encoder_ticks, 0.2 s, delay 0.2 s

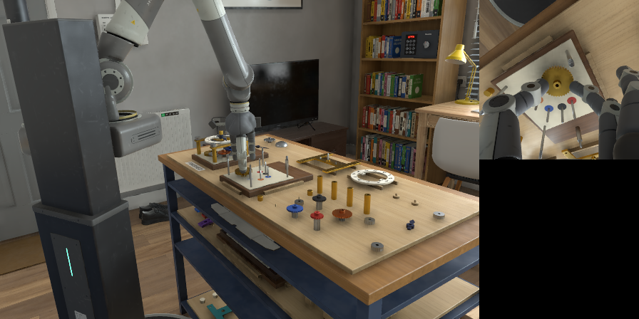R joints 40 26 0 134 -7 23 -70, 351 -246 78, 0 -1 -100, 90 44 0, 32, tips 0 -29 176, 30 96 176, 0 27 178, -30 94 176. Torso joints 834. Base. Camera -692 -811 461, 84 46 -30, 47 -88 -5
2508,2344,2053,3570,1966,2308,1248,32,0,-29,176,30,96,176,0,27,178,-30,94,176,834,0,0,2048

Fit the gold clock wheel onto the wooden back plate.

2509,2358,2053,3568,1969,2292,1252,18,0,-13,170,30,96,176,0,4,170,-30,94,176,834,0,0,2048
